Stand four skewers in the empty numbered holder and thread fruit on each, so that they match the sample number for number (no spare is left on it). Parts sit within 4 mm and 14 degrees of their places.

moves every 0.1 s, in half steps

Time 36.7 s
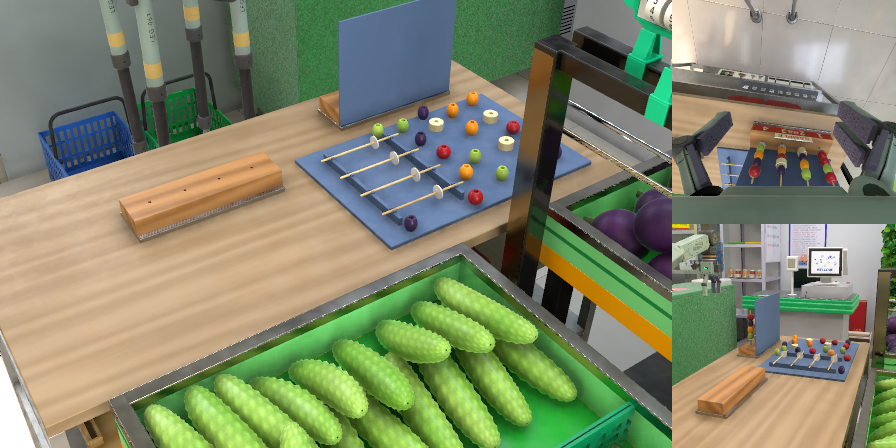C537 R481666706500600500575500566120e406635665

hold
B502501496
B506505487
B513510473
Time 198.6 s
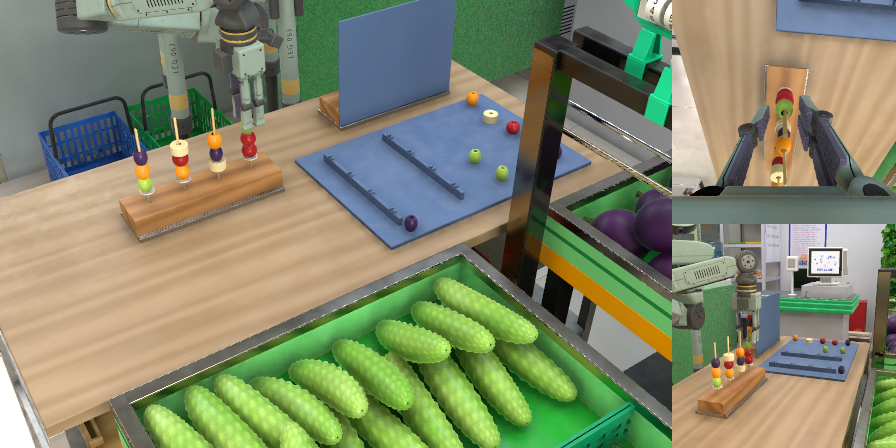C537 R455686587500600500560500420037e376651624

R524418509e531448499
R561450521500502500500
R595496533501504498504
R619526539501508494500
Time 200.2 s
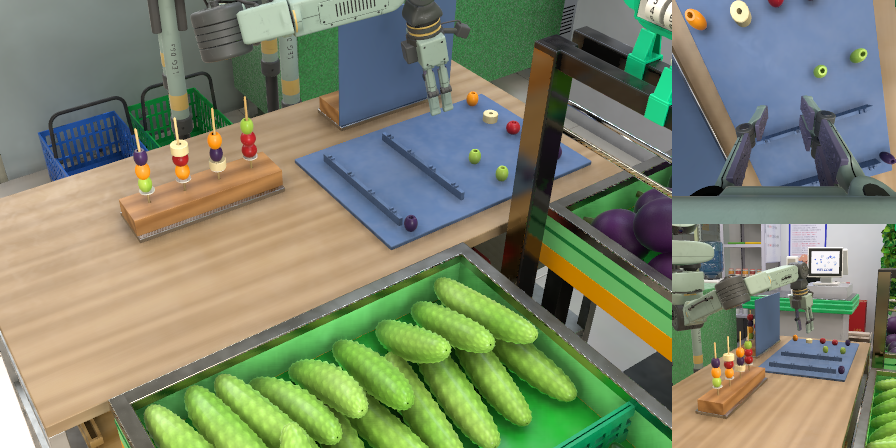C537 R549698618522597503523498403041e449651595

R632536543505516489500
R629536544504512491500
R626536542502510492500
R605530535501506494500
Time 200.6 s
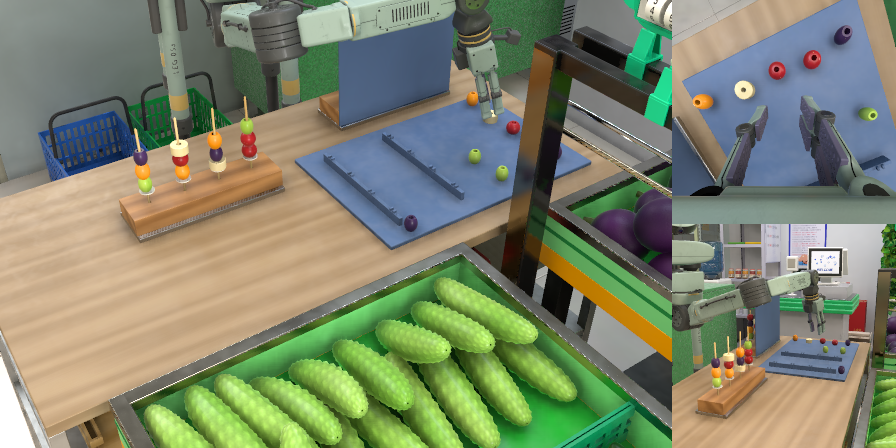C537 R577706627527596504513500401041e474654600

R580522526
R546514515
R523508506
hold
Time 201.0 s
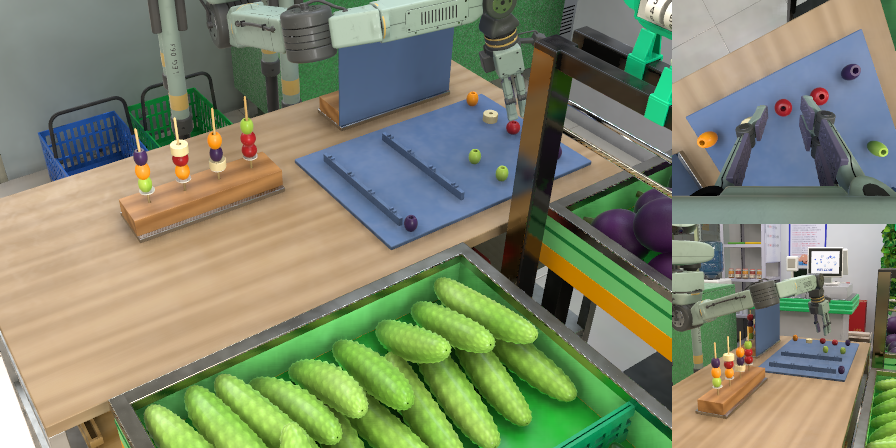C537 R588709631529596504512500401041e484657604

hold
R500500500
hold
hold
hold
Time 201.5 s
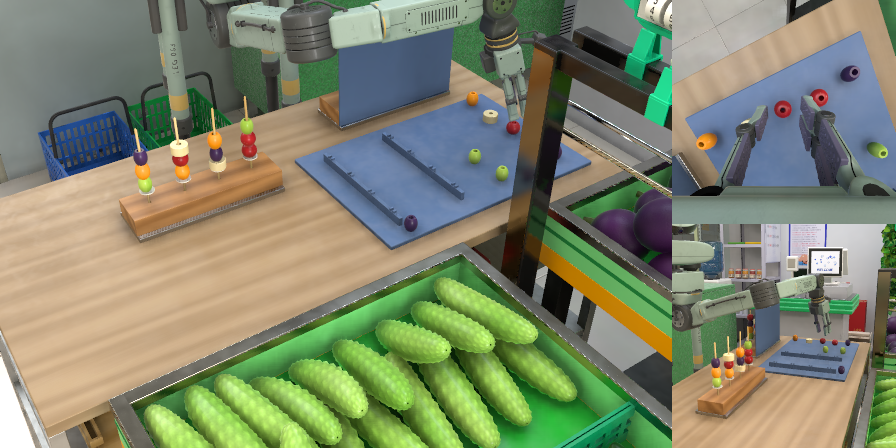C537 R589709631529596504512500401041e484657604

R499520502
R498538504
R499544502
R500540500
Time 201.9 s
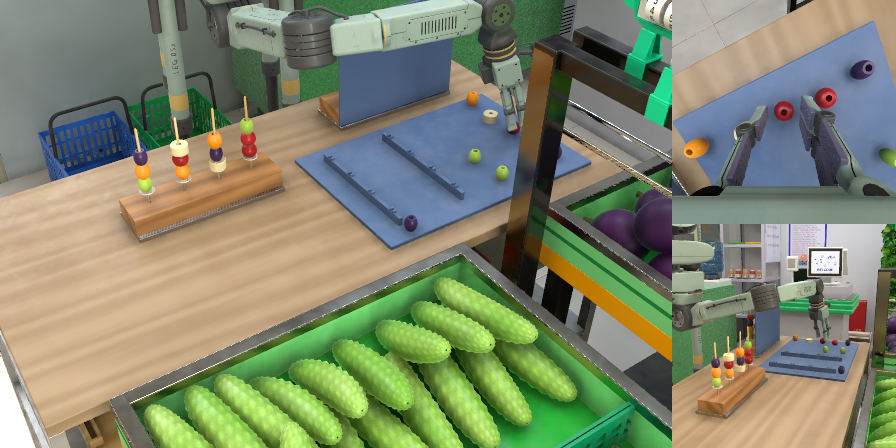C537 R589716632529596504512500401041e484659603

R500528500
R500518500500500500483
R500510500
R500508500
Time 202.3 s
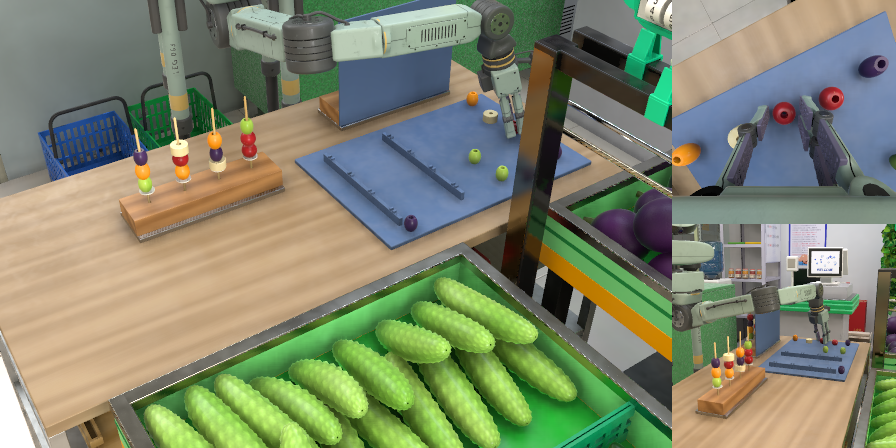C537 R589720632529596504512500401035e484661603

R500506500
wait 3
R500500500500500500497
hold
hold
R500472500
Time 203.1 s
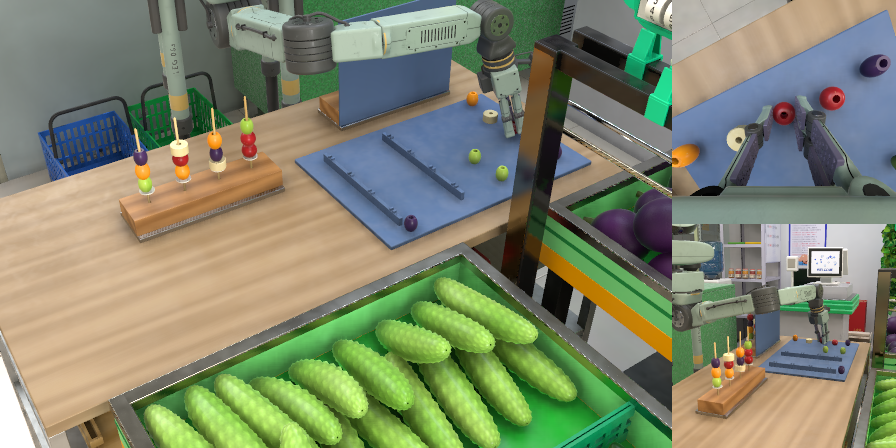C537 R589720632529596504512500401026e484662602

R495442497
R470412488
R441404475
R407422462
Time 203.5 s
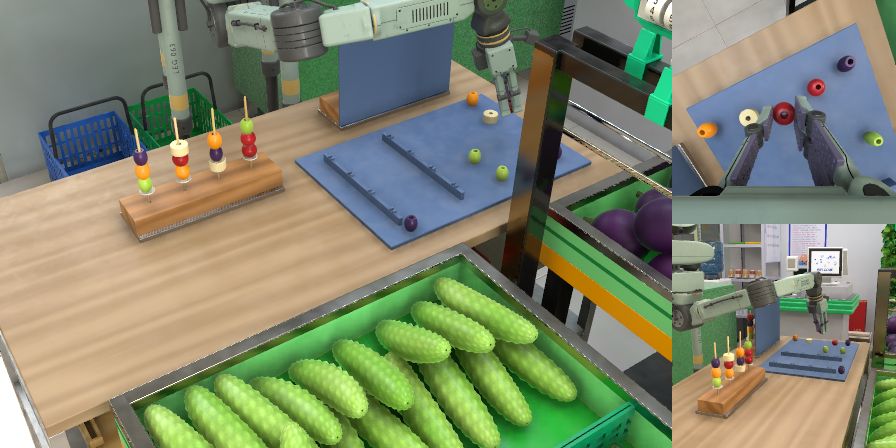C537 R582704629530595504512500401026e478654602

R381448452
R370464447e374492464
R372468448
R368468446
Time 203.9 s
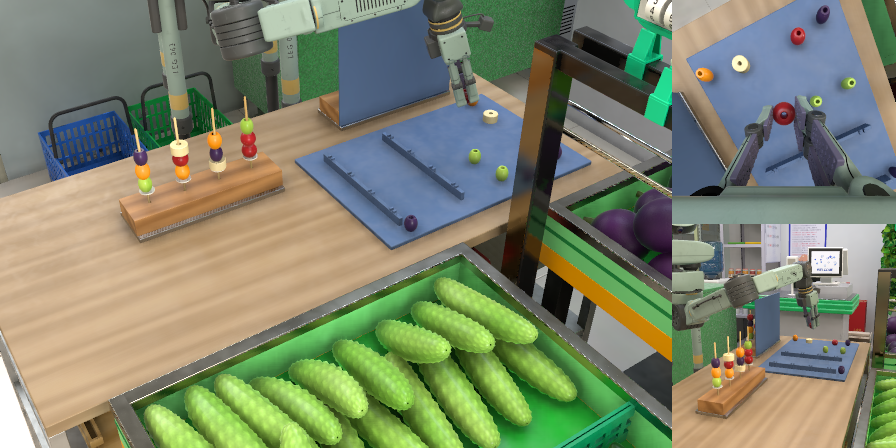C537 R556694619530595503512500401026e451651595

R370468447
R370468447
R368468446
R368470446
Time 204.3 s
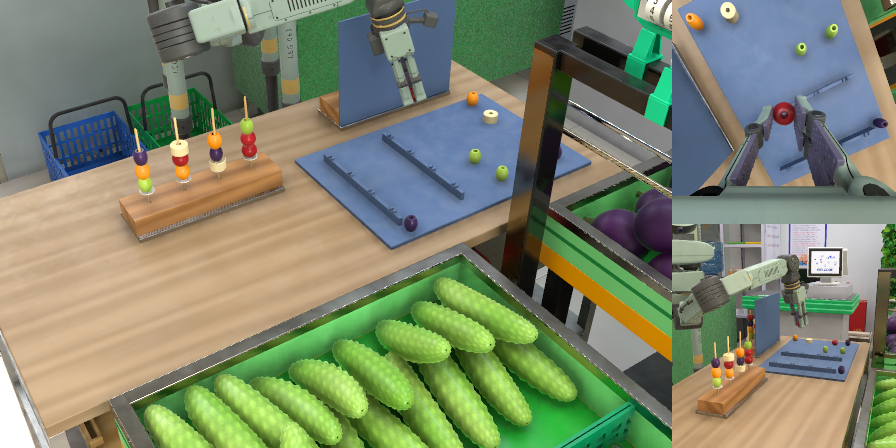C537 R529687608530595503512499401026e423652596

R368468446
R372468448
R372470448e405530534
R368470448
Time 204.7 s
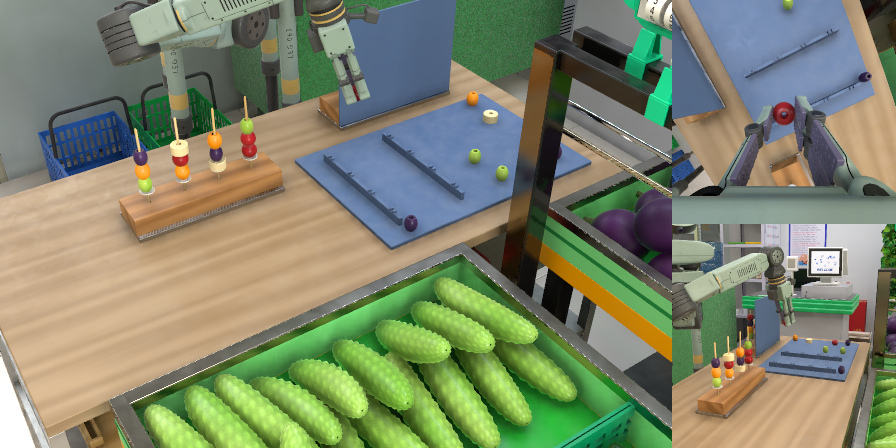C537 R502680597530595503512500401026e400657602

R367472445501500503500
R368474446e417496561
R367476445e417474576
R368476448e427474577
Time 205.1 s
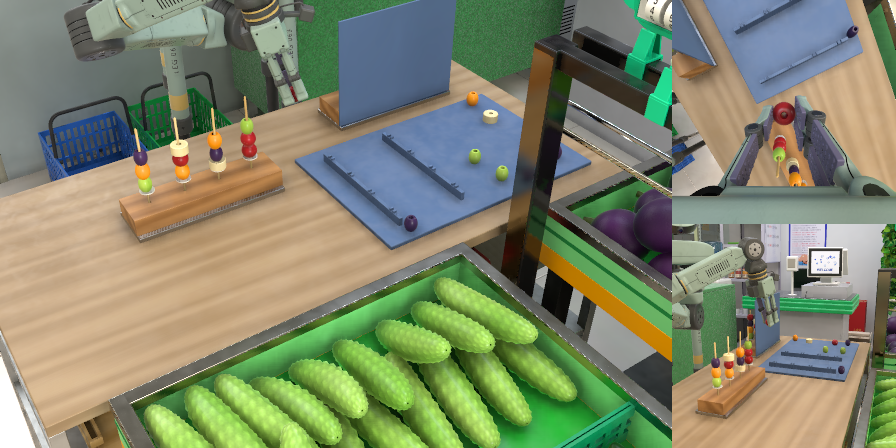C537 R473674586530595504512500401026e382658615

R368478446e442470574
R367482445e452472570
R365484444e463474562
R365488444e473488545
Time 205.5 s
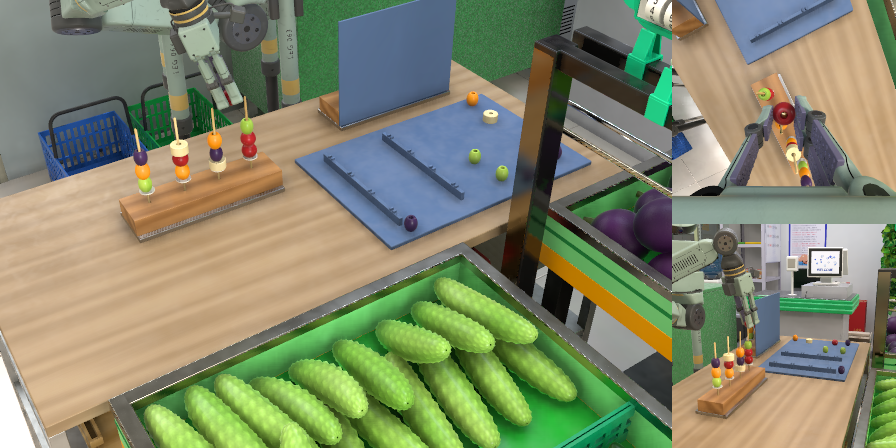C537 R445670575530595504513500401026e371653630

R367492445e482480540
R367498445e487486529
R372500448e493498510
R388506455e498498504
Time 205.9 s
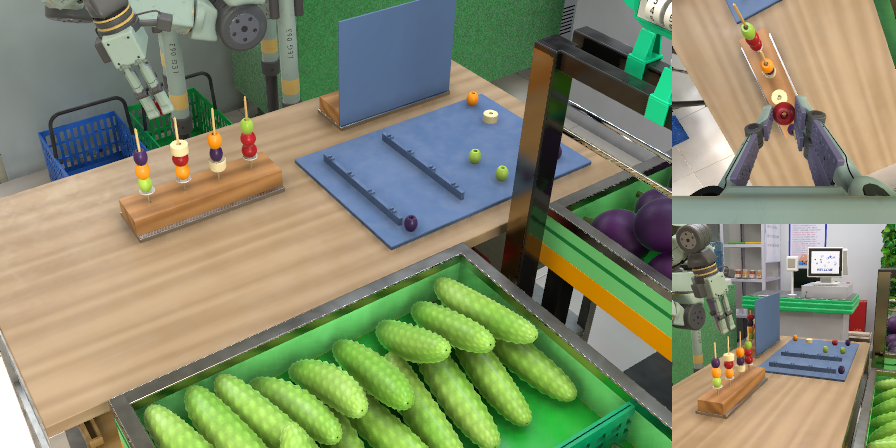C537 R417669564530595504513500401026e368652636

R417508466e504484506
R454504481e505482504
R478502490
hold
